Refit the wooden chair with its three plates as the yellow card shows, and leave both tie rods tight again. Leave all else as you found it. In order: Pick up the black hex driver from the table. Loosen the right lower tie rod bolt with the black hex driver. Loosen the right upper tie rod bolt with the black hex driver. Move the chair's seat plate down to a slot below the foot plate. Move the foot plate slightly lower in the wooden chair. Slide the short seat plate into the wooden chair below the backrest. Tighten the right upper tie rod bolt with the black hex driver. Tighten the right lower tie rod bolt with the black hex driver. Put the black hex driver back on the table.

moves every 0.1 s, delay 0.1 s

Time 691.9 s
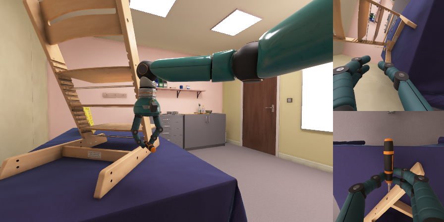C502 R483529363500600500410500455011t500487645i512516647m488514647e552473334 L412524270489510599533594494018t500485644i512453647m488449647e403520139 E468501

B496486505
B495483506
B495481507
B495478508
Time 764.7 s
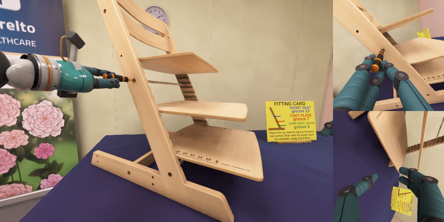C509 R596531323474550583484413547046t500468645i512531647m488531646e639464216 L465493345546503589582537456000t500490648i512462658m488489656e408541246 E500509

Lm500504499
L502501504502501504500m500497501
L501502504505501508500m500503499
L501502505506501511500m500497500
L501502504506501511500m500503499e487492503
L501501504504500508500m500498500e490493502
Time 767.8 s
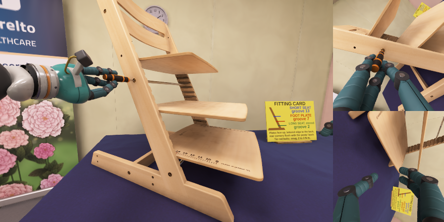C509 R596531323474550583484413547046t500468645i512531647m488531646e639464216 L463496346545500589551582474000t500490648i512463658m488489656e395533244 E500509

Lm500497501
L502499503t500464474m500503499
L501499503t500465474m500498500
L501499503m500503499
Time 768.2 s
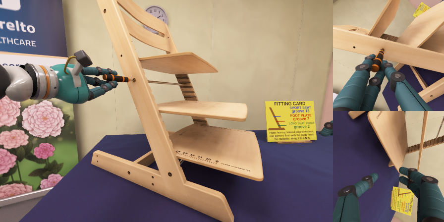C509 R596531323474550583484413547046t500468645i512531647m488531646e639464216 L463496346545501589551582473000t500490649i512462658m488489656e395533244 E500509

Lt500466475m500498500
Lt500464474m500504499
Lt500465474m500498500
Lm500504499
Lm500498500
Lt500463472m500504499
L502499502m500498500
Lt500462471m500504499
L502500502t500463472m500498500
Lt500462470m500504499
Lt500462471m500498500
Lt500461470m500504499
Lm500498500
Lt500464467m500504499
Lt500464468m500498500
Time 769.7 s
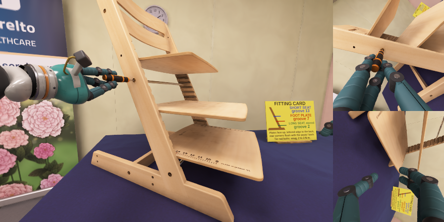C509 R596531323474550583484413547046t500468645i512531647m488531646e639464216 L463496346545501589551582473000t500489649i512462658m488489656e394533244 E500509

Lt500460468m500504499
Lt500462466m500498500
Lm500504499
Lt500463466m500498500
Lm500504499
L502500501m500498500
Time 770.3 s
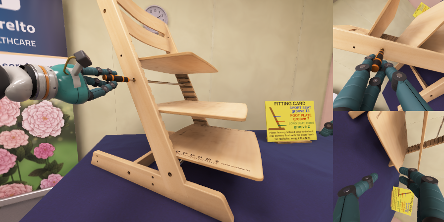C509 R596531323474550583484413547046t500468645i512531647m488531646e639464216 L463496346545501589551582473000t500490648i512462658m488489656e394533244 E500509

Lt500464467m500504499
Lt500465469m500498501
Lt500466471m500504499
Lt500465469m500497501
Lt500465470m500503499
Lt500466471m500497501
Lm500503499
Lt500471476m500497501
Lt500471475m500503499
Lm500497501
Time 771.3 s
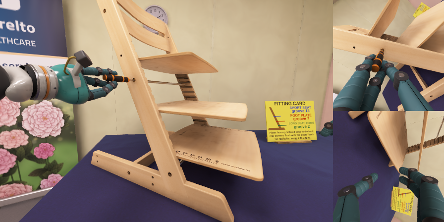C509 R596531323474550583484413547046t500468645i512531647m488531646e639464216 L463496346545500589551582474000t500490648i512463658m488490656e395533244 E500509

L502499502t500468474m500503499
Lt500468473
Lm500496501
hold
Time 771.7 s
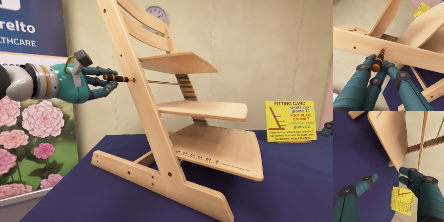C509 R596531323474550583484413547046t500468645i512531647m488531646e639464216 L463496346545500589551582474000t500492648i512464658m488491656e395533244 E500509

hold
L501500502t500468474m500501500
L501499502t500467473
Lt500470476
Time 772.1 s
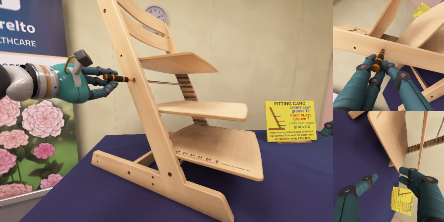C509 R596531323474550583484413547046t500468645i512531647m488531646e639464216 L463496346545500589551582474000t500491648i512464658m488490656e395533244 E500509

hold
Lt500468474
Lt500468474
hold
Lt500467473
Lt500470476
hold
Lt500468474
L502500503
L503500504
Lt500468473
Lt500470476
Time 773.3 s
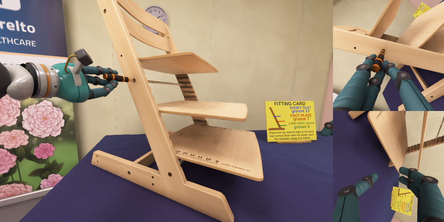C509 R596531323474550583484413547046t500468645i512531647m488531646e639464216 L463495346545500589551582474000t500492648i512464658m488490656e395533245 E500509

hold
Lt500468474
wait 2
L503500503497500496500
L504499503494500491500t500470476
L504499503493501489500
L504499503494501490500t500468474
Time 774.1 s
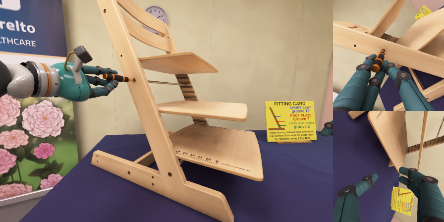C509 R596531323474550583484413547046t500468645i512531647m488531646e639464216 L464495346545501589558575470000t500492648i512464658m488490656e397534245 E500509

L503500503496500494500
hold
Lt500468473
Lt500470476
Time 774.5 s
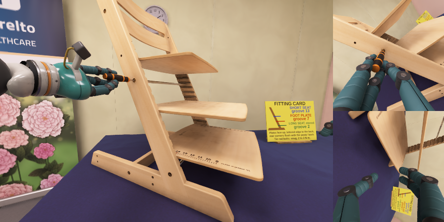C509 R596531323474550583484413547046t500468645i512531647m488531646e639464216 L464495346545501589564570467000t500492648i512464658m488490656e399536245 E500509

L502500504499501499500
L503499503497501495500t500468474
L503499503494500491500
L504499503493500490500
L504499503494501490500
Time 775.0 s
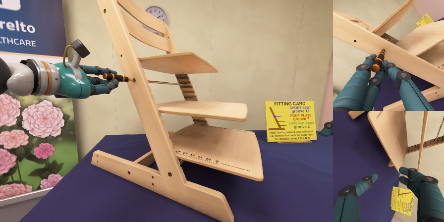C509 R596531323474550583484413547046t500468645i512531647m488531646e639464216 L464494346545501589569563464000t500492648i512464658m488490656e401537245 E500509

L503499503496501493500t500470476
hold
Lt500468474
hold
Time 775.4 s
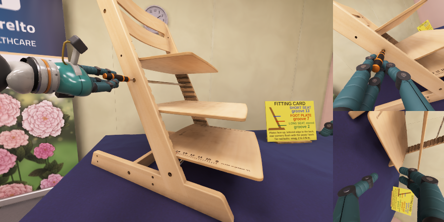C509 R596531323474550583484413547046t500468645i512531647m488531646e639464216 L464494345546502589574554461000t500492648i512465658m488490656e403538245 E500509

L502500503499500500500
L502500503497500496500
L503499503495501491500t500470476
L503498503493501489500
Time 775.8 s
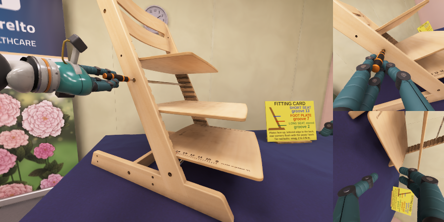C509 R596531323474550583484413547046t500468645i512531647m488531646e639464216 L465493345546502589577550460000t500492648i512464658m488490656e404539245 E500509

L503498503493500490500t500468474
L503499503496500494500
hold
hold
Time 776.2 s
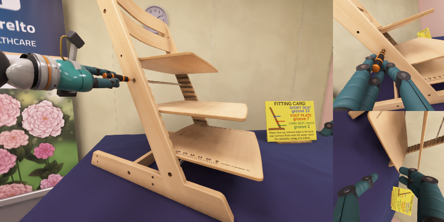C509 R596531323474550583484413547046t500468645i512531647m488531646e639464216 L465493345546503589582538456000t500492648i512465658m488490656e407540246 E500509

L502500504497500495500t500470476
L503499503494500491500
L503498503493501489500t500468474
L502498502494501490500t500468474
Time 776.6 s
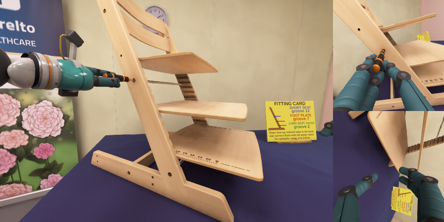C509 R596531323474550583484413547046t500468645i512531647m488531646e639464216 L465492345546503589585528455000t500492648i512465658m488490656e410541246 E500509

L501499502496500493500
Lt500468473
Lt500470476
hold
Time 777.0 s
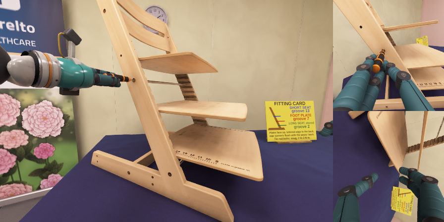C509 R596531323474550583484413547046t500468645i512531647m488531646e639464216 L465492345546504589587520454000t500492648i512465658m488490656e412542246 E500509

Lt500468474
L500500501
L500500501500501500500
L501500503500501501500t500470476
